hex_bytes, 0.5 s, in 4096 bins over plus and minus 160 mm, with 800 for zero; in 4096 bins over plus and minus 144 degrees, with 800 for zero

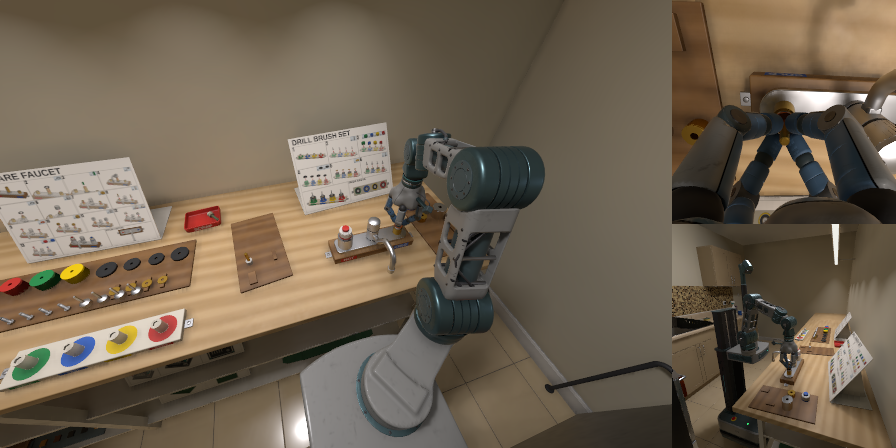R 223 578 556, 0 100 0, -90 0 43, 11, tips 0 -15 157, 15 0 157, 0 15 157, -15 0 158. Base. Head -16 47. Camera 683, 0 73 68, 100 0 0

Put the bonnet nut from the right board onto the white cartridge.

6827425F8800801823AAB8007097FE8E78007FF8008E87FF70C8007FF800800800800800
